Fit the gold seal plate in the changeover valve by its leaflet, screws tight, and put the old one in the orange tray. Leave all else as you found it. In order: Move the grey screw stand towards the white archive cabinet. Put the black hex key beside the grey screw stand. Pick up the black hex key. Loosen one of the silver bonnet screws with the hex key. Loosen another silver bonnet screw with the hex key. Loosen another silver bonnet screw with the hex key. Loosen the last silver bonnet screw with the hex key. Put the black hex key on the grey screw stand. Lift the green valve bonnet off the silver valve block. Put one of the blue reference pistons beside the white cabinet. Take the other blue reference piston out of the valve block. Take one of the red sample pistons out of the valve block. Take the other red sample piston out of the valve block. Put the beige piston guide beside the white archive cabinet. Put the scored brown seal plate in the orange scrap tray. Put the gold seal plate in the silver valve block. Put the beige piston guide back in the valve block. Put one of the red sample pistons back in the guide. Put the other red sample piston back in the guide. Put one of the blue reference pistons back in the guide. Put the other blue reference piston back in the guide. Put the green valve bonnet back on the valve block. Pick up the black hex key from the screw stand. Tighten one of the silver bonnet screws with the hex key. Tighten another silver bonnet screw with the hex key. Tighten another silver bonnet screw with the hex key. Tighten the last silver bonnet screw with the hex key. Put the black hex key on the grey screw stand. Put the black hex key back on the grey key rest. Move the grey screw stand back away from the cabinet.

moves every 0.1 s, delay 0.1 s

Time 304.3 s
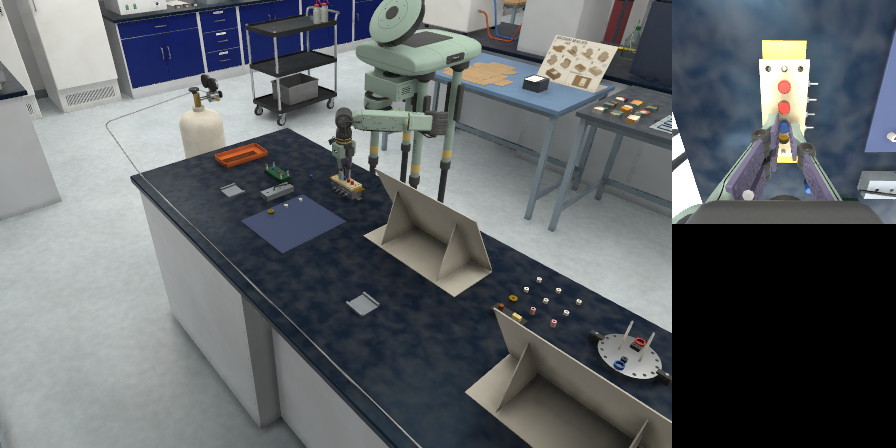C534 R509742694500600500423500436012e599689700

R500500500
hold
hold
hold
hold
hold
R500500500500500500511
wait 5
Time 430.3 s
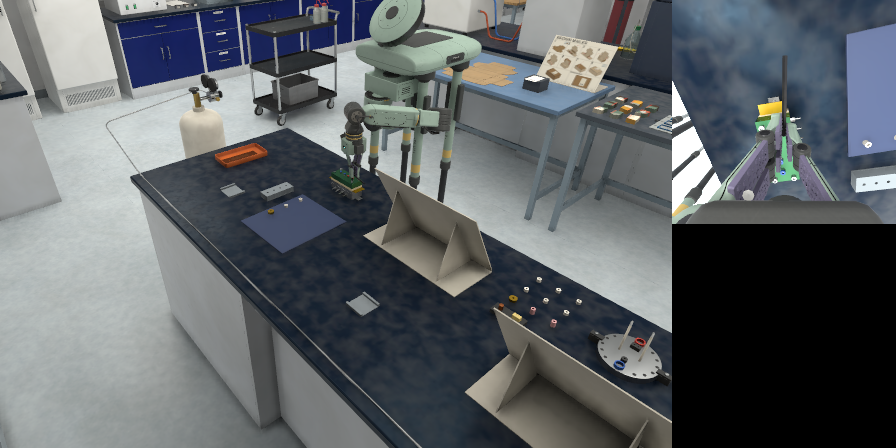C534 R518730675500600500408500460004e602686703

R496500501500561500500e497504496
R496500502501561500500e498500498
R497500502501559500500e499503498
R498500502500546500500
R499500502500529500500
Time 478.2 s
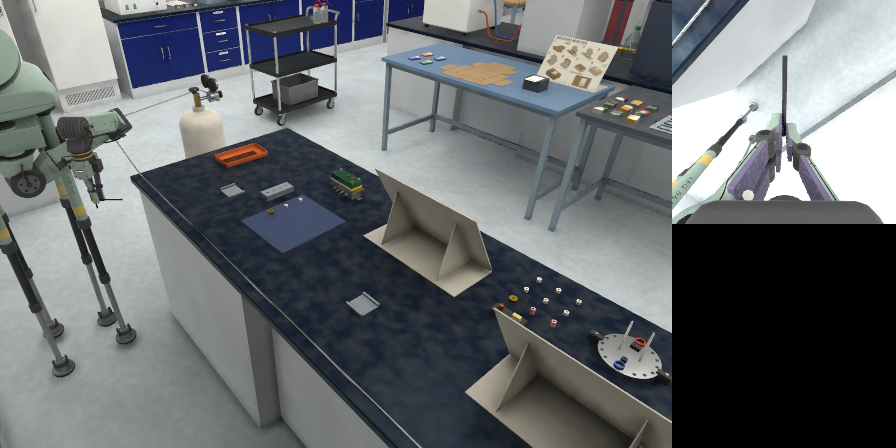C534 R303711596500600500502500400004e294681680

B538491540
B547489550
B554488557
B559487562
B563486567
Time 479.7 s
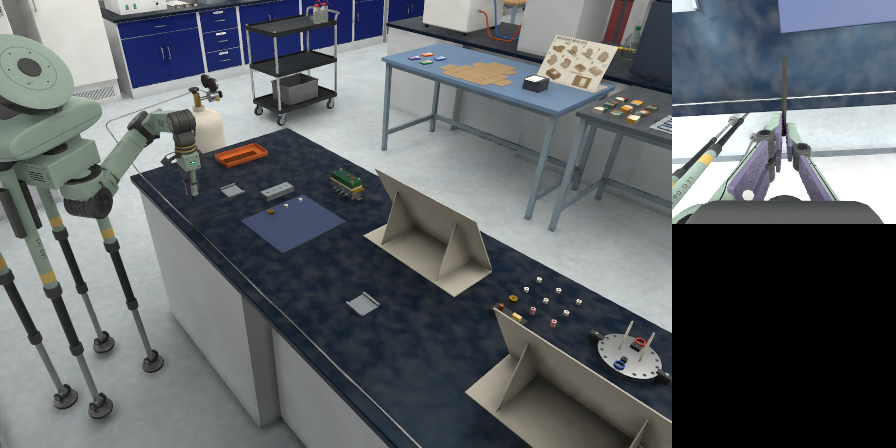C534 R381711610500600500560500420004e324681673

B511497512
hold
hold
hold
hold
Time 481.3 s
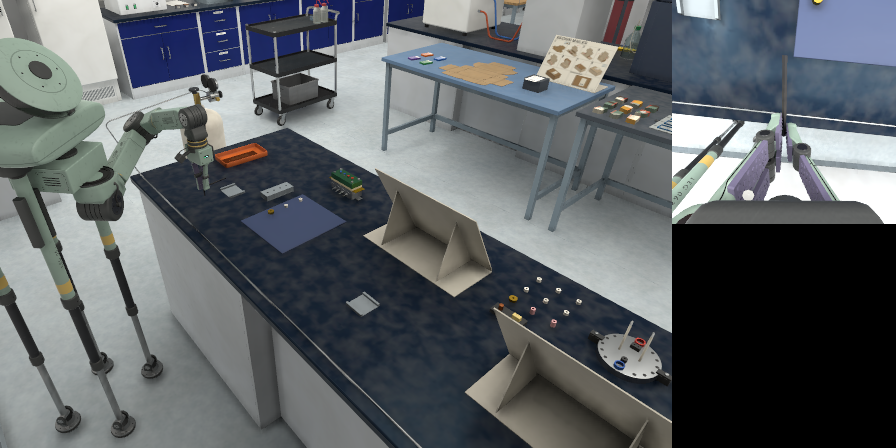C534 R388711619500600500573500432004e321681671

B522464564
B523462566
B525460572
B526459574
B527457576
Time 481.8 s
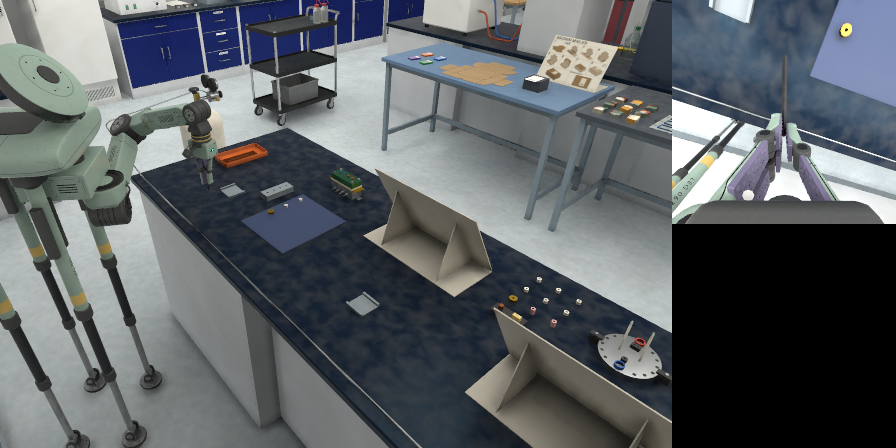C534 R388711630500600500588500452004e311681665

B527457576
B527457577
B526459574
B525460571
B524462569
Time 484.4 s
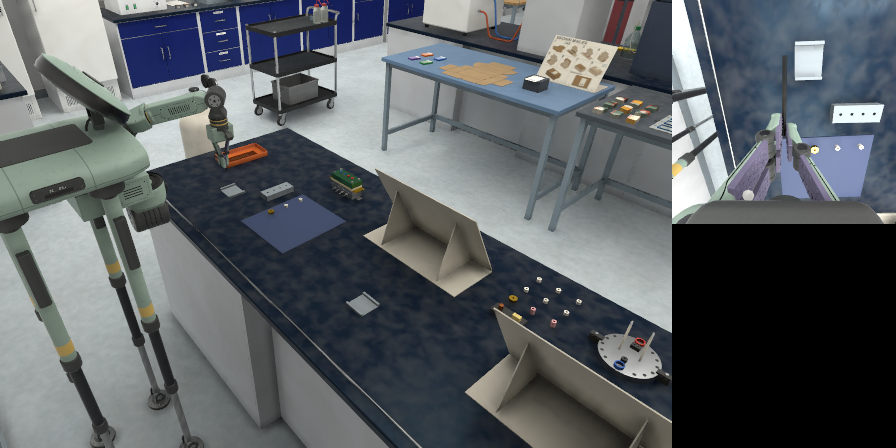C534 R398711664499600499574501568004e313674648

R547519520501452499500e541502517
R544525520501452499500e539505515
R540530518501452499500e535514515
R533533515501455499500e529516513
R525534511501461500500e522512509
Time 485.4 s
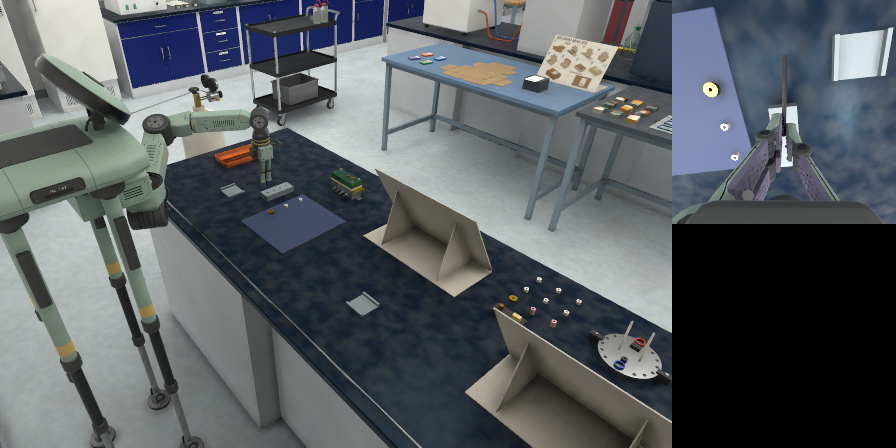C534 R430737678500600500443500582004e341679660

hold
hold
hold
R500503499
R500507499
R500511499
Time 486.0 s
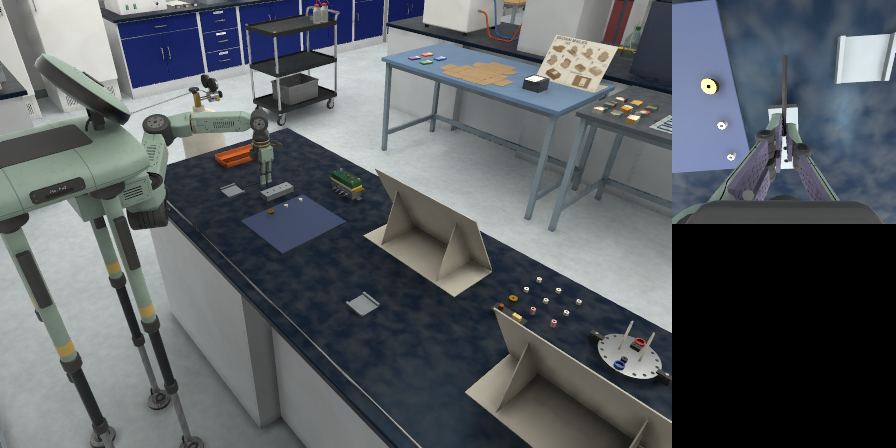C534 R430738677500600500441500581004e341680660

R500511500
R500510500
R500507500
R500506499500500499500
R500505499
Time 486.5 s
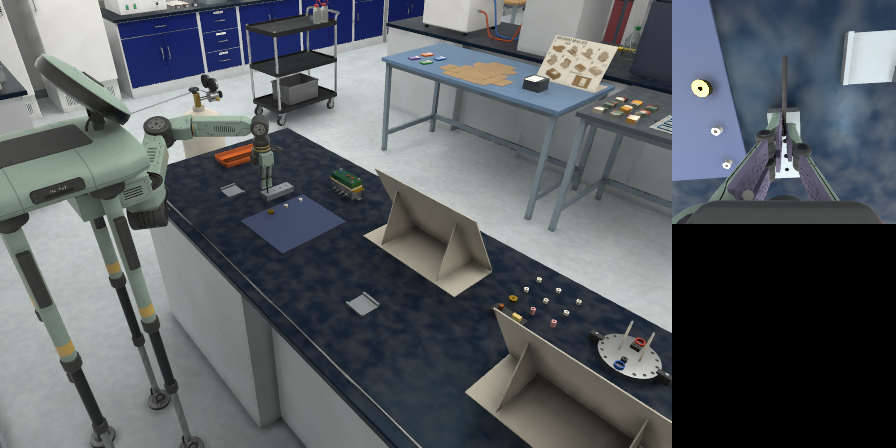C534 R430743677500600500441500581004e341682660

hold
hold
hold
R499502500501500498500
R499505500502500497500
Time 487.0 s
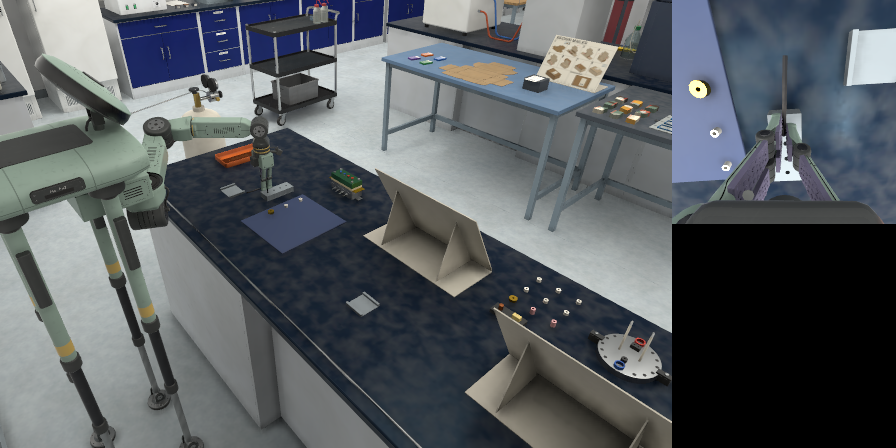C534 R430745677501600500441500581004e341683661

R499508499503500497500
R499508499502500497500
R499507499501500498500
R500505501
hold
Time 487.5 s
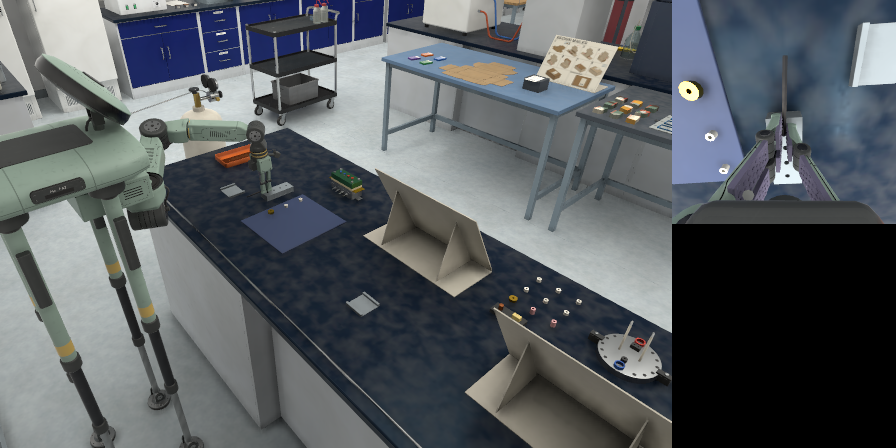C534 R429748677506600504441500581004e337684660

R500501500
hold
hold
R500500500500500500510
R500500500500500500508
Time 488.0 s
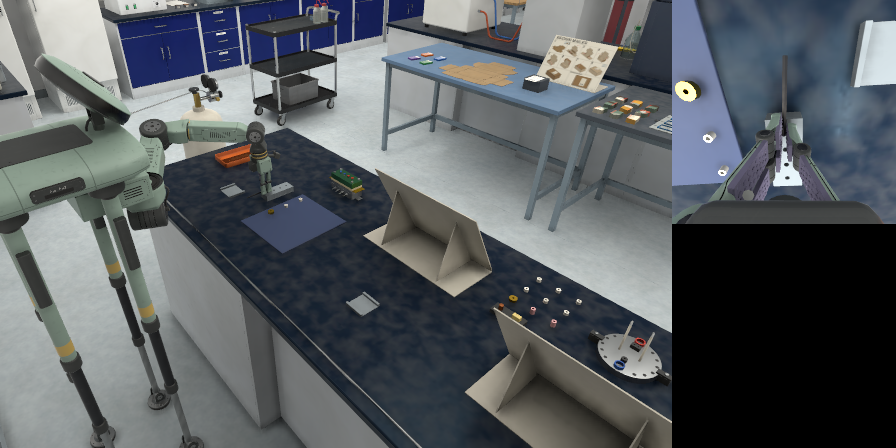C534 R429749677506600504441500581004e337684661

hold
hold
hold
hold
R500495500
R500491500
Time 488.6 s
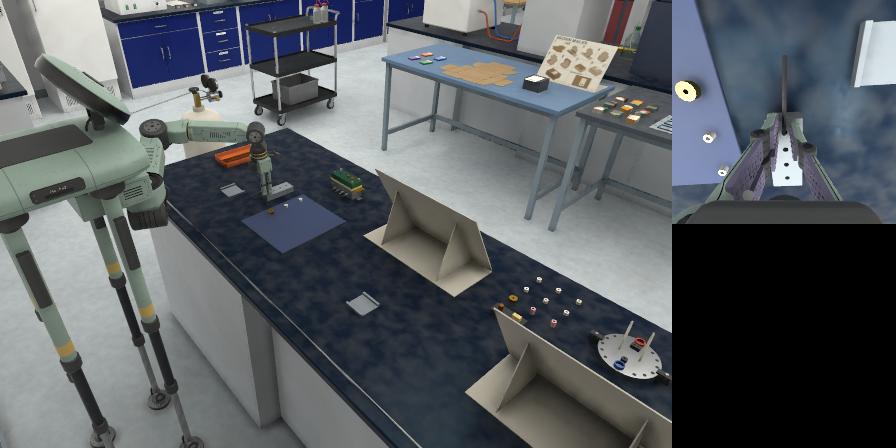C534 R429749677506600504441500581014e337684661

R500486500
R500484500499500499500
R498485500493500494500
R495488501486501489500
R489492502480502484500
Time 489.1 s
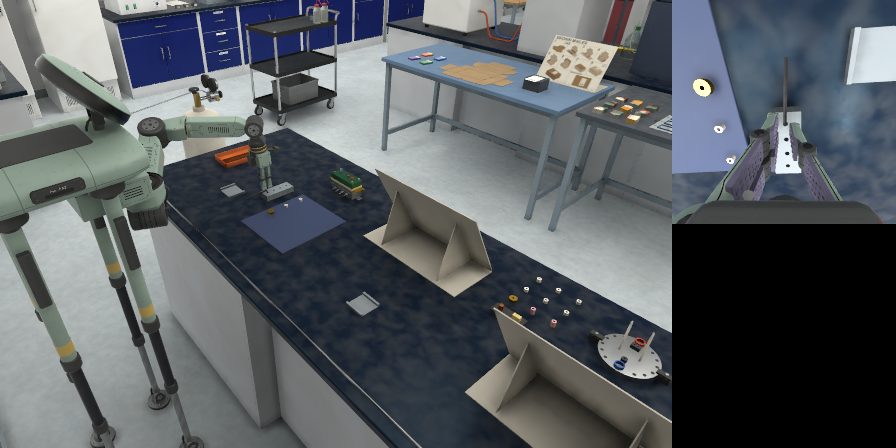C534 R429742677509600500441505581014e335683660

R485495502476503480500
R482499503473503478500
R482503504472504477500
R485508503473504478500
R489511502475504480500
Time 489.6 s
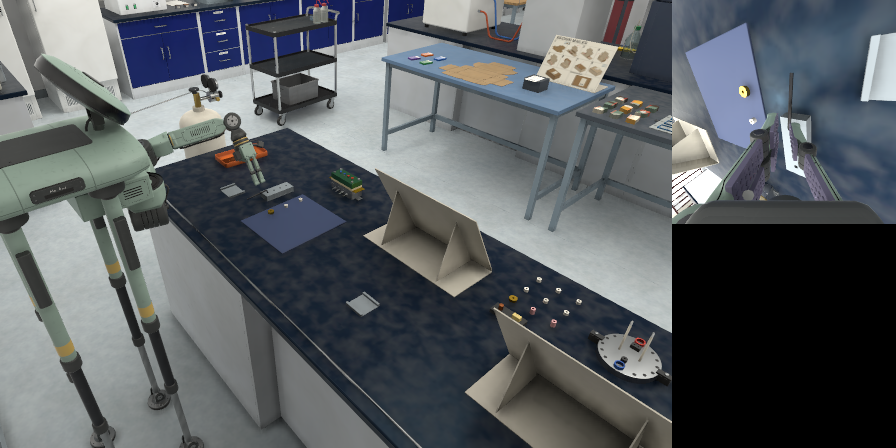C534 R421740678541581459457557570014e319707660

R493512501479503484500
R496512500484503488500
R499511499491502493500
R501509499
R501507500
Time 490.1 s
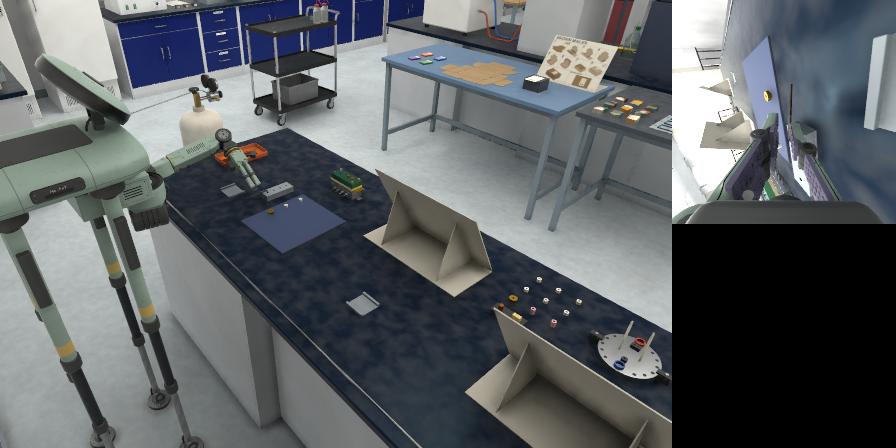C534 R418745679556550434480586547014e318728658

R500505500
R500503500
hold
hold
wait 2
R502502497
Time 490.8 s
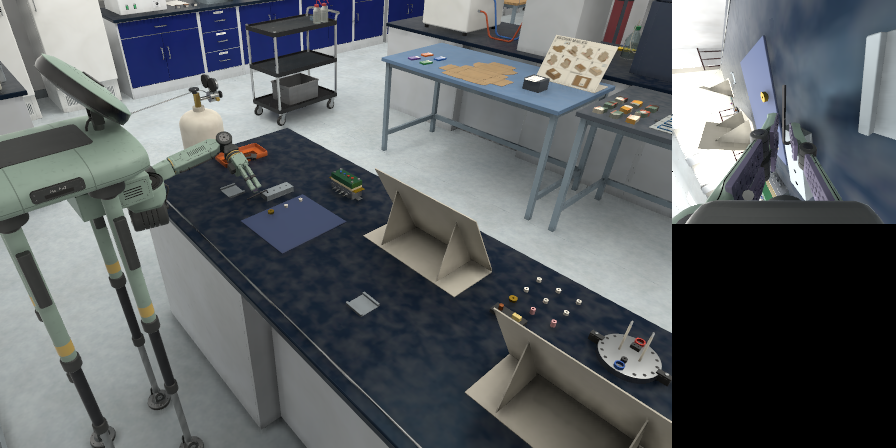C534 R418748679556550434480586547014e319729658

R505504494
R506506492
R506506492
R506505493
R505504495
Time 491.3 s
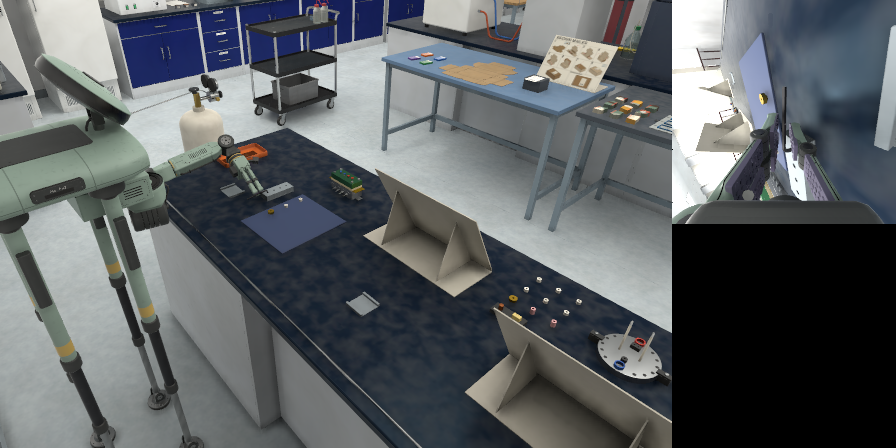C534 R421750675556550434480586547014e318731657

hold
hold
hold
R500500500500500500486
hold
hold
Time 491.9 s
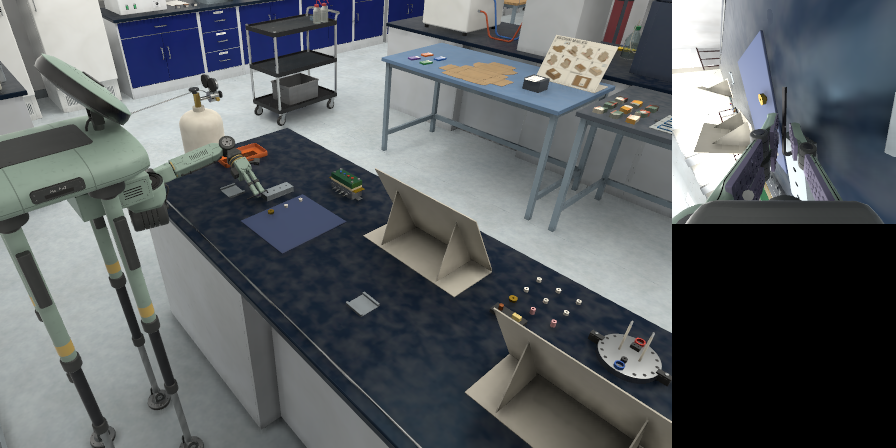C534 R422751674556550434480586547013e319732657

hold
hold
hold
hold
hold
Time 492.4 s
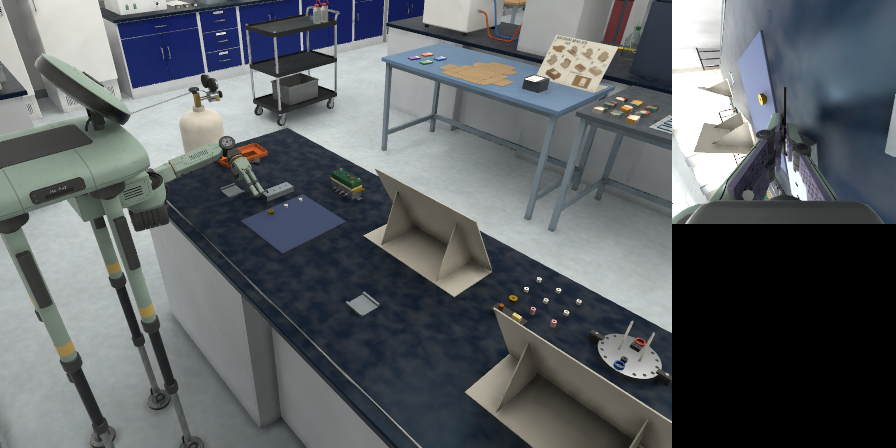C534 R422751674556550434480586547004e319732657

hold
hold
R499494499
R498488499
R497481499
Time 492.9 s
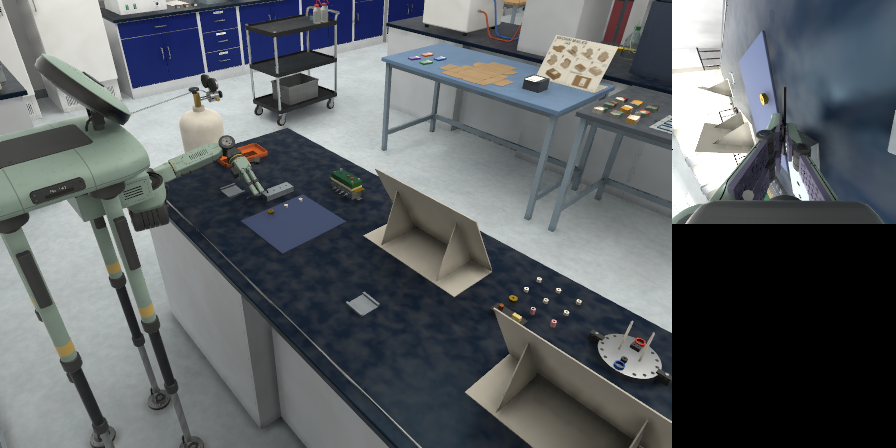C534 R422749674556550434480586547004e318731657

R499477497502500501500
R506479487507500506500
R514483476514500512500
R524489464521502517500
R529496456525505519500
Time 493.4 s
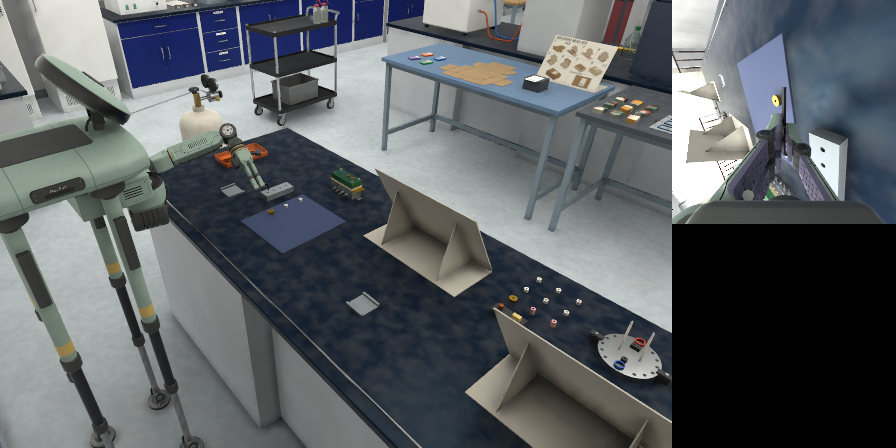C534 R425739667549566442470575559004e317720659

R532500450526510518500
R533500448527515516500
R533501449526520513500
R534500447525524510500
R534500449522527507500
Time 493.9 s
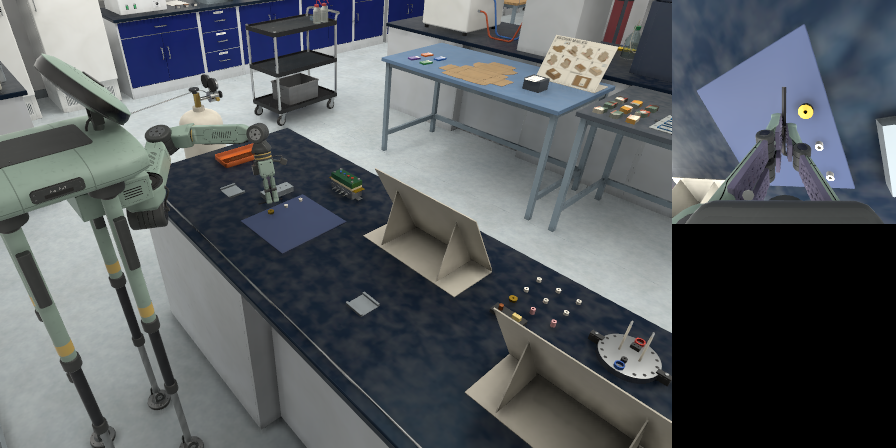C534 R442740640514596475475528593004e340691663

R534500449520530504500e571482490
R535500448518532501500e568495488
R536500447516533499500e565497483
R535499449513533497500
R536499447511536496500
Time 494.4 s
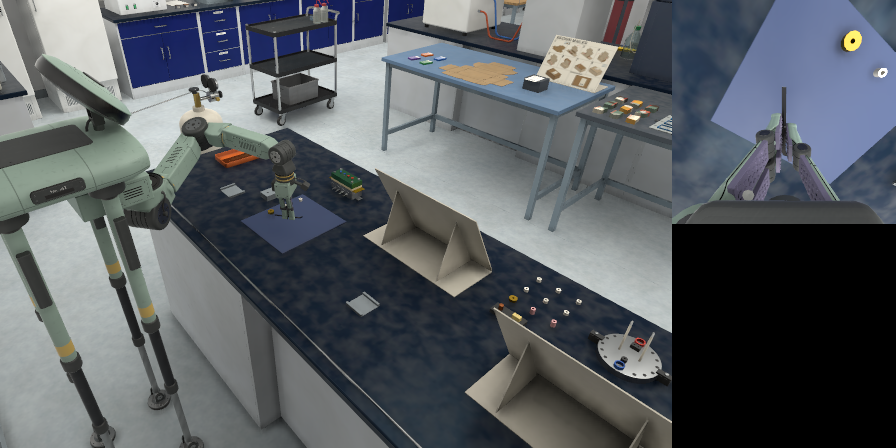C534 R461740613504600506530493595004e378681657

R536500447509536495500
R537500446507537494500
R536500447505537494500
R536500447504537494500
R536500447503536494500
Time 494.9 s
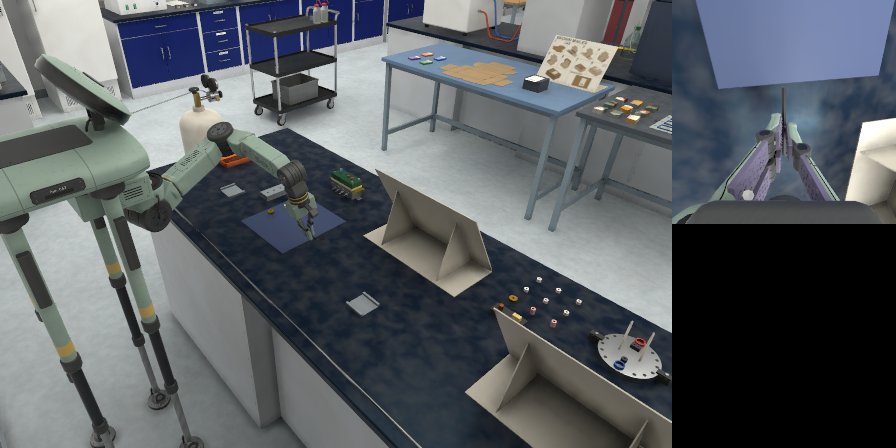C534 R480739584520597513581477554004e403680643

R536500446502537495500
R536500447500537495500
R536500447499537496500
R535501447499537497500
R536501446499538497500
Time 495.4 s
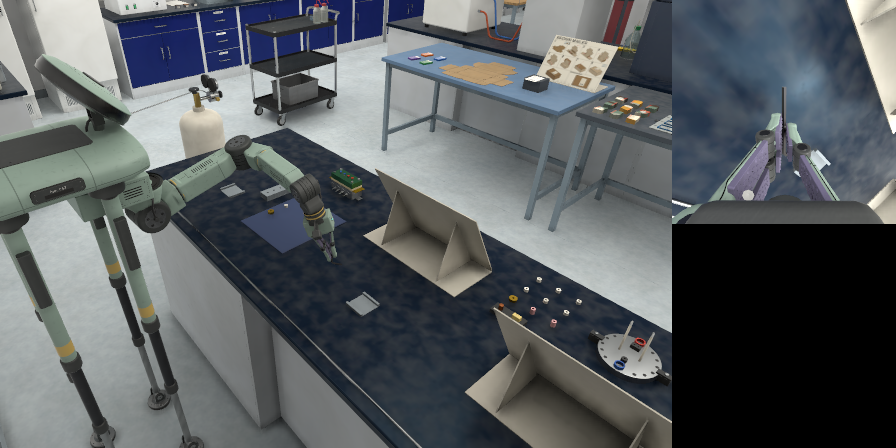C534 R499739555531595497595469491004e421685628

R535502447499537497500
R533504451499535498500
R529509457499531498500
R523512467498525499500
R516514478498519499500
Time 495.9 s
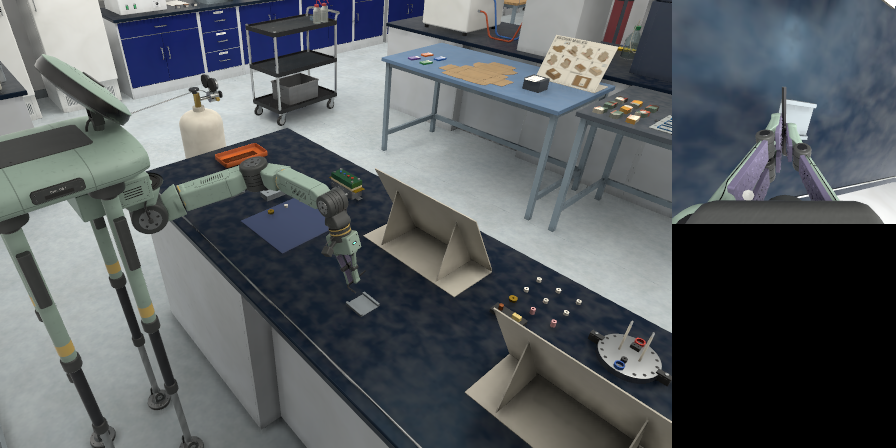C534 R516742529525594479571467438004e435695607

R509513489499513499500
R504509497500506499500
hold
hold
hold
hold
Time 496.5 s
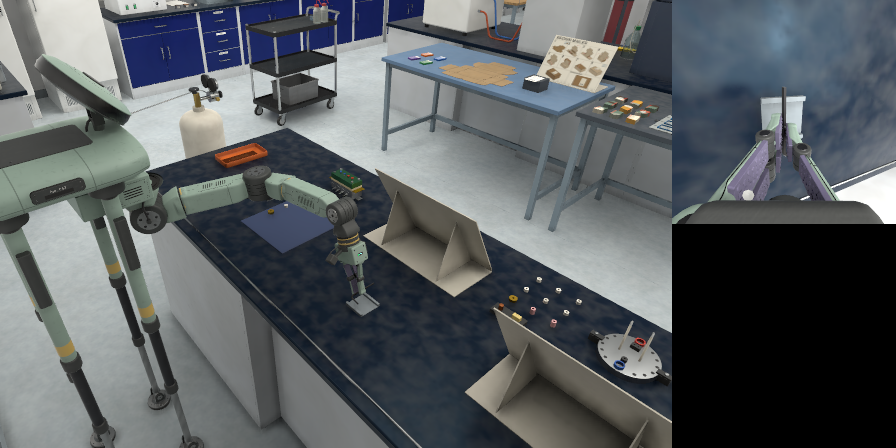C534 R519746525522594474560466427004e438700600

R500504501
R500508501499501500500
R500512501
R499511501
R500509500
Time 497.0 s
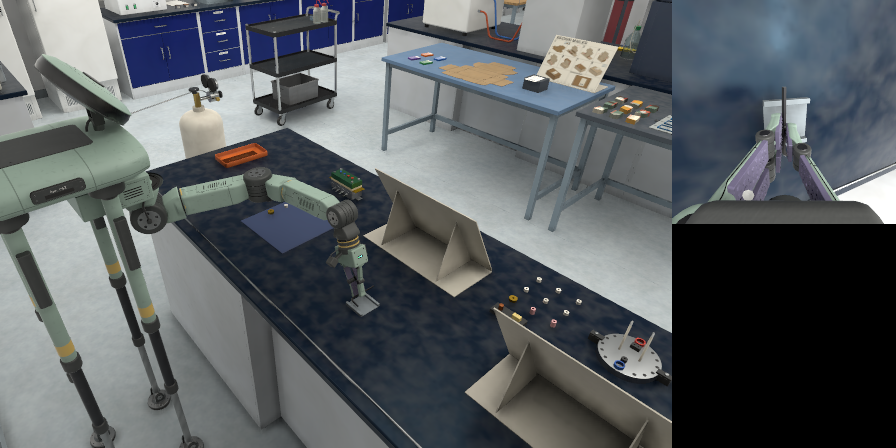C534 R519750525522594473559465427004e438702601

R501506499
R501504499500500501500
hold
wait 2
R500501500
R500502500
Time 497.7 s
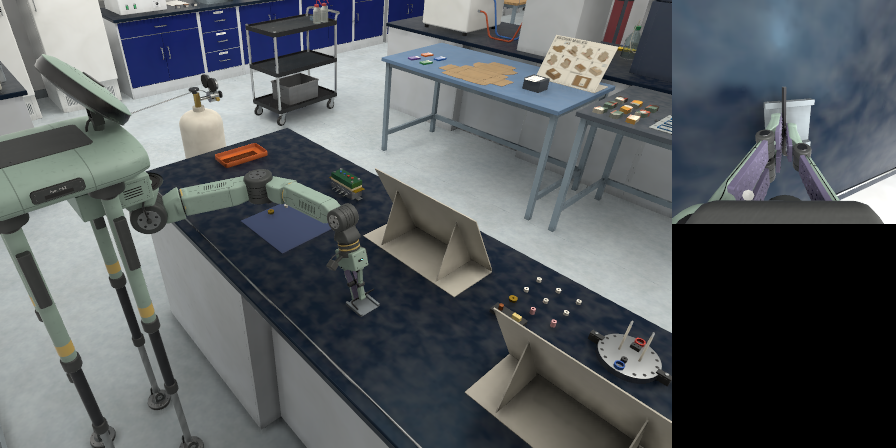C534 R519752525521594473559466427004e438703601

R500504500
R500504500
R500504500
R500504500
R500504500
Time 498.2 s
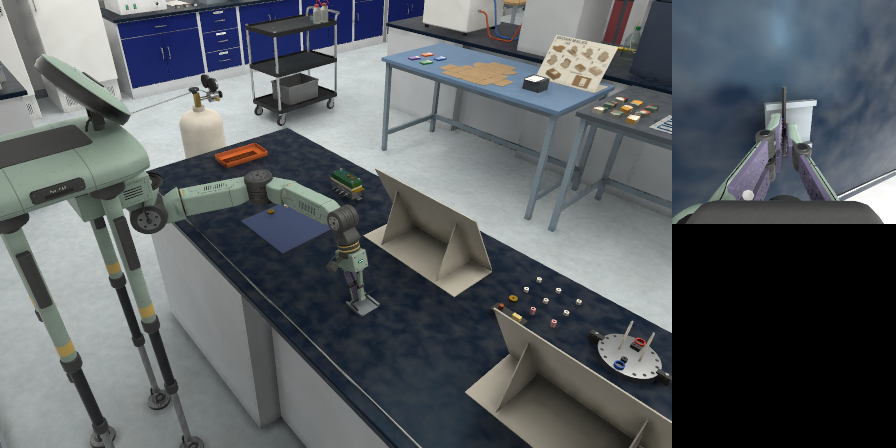C534 R519754525521594473559466427004e438704601

hold
R500503500
hold
hold
R500500500500500500500
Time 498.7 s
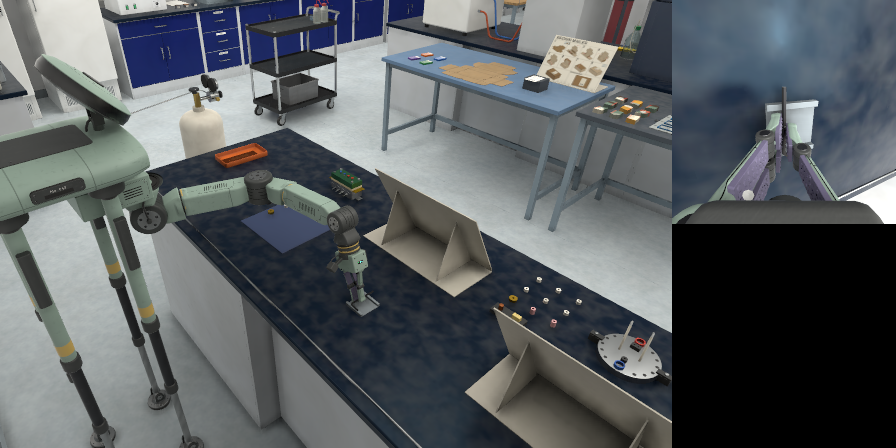C534 R519754525521594472559465427004e438704601

hold
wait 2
R500500500500500500510
R500500500500500500508
hold
hold
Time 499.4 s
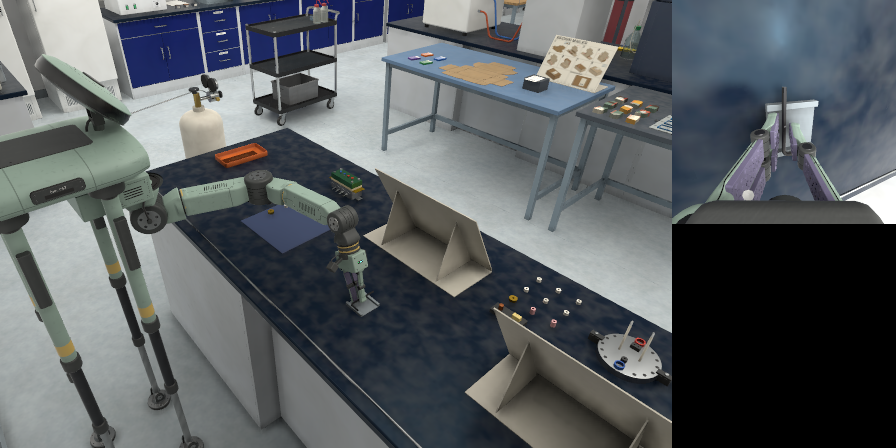C534 R519754525521594472559465428014e438704602

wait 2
R499498501501500500500
R498495502
R498490503
R498488503
R498492503
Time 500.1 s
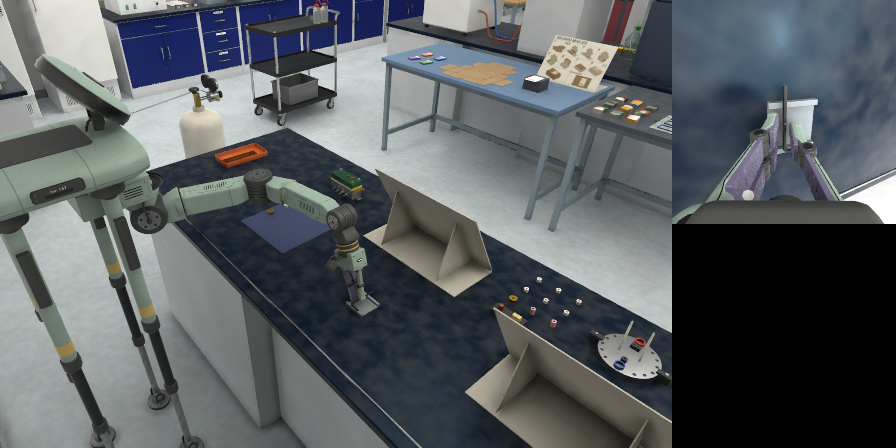C534 R518752526521594473559466427014e438703602

hold
hold
hold
R496489508500500500540
R490478519500500500540
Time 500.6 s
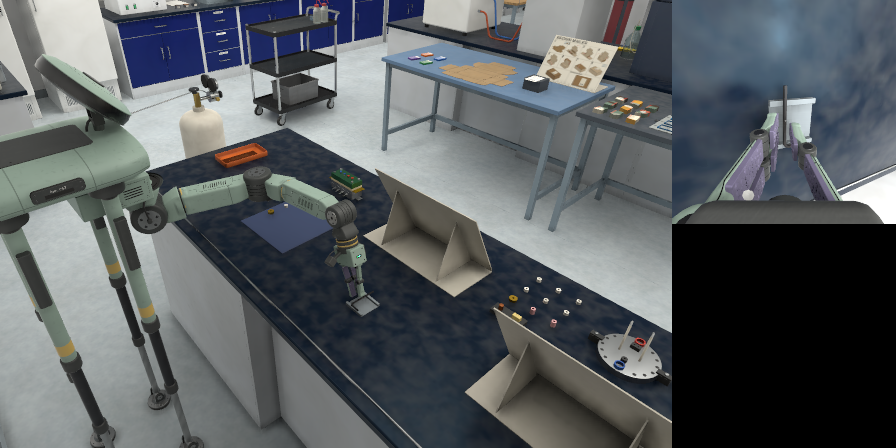C534 R518750526521594473559466427014e438702603

R483475535501500500540
R478481547502500502540
R475489554503500503540
R473494555503500503535
R471498558503500503500
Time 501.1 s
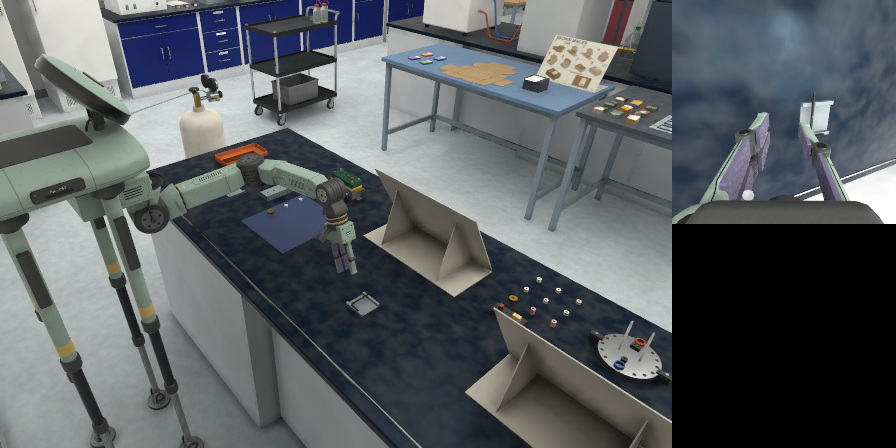C534 R509740545520595475560468427042e429696619

R472500558503500504500
R472501558503500504500
R472501556503500503500
R472501557504500503500
R472500557504500504500
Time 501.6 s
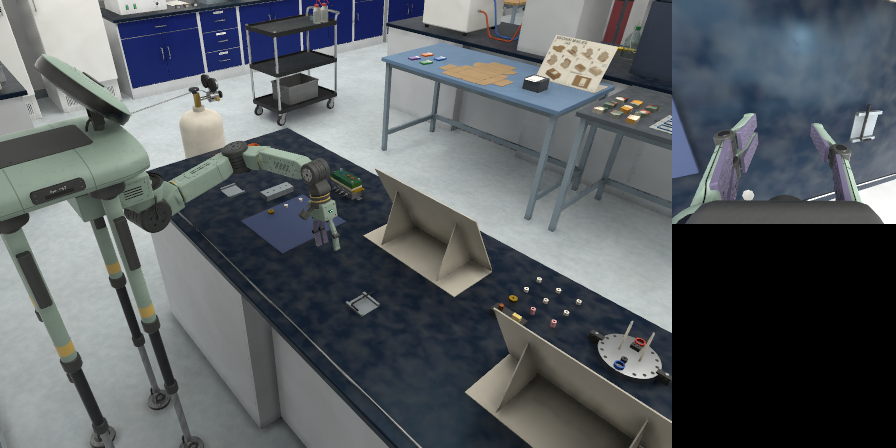C534 R494740576516597481562475425068e412695641

R472500558503500504500
R472500559503501504500
R473501557503501503500
R472501558504500503500
R472501557504500503500
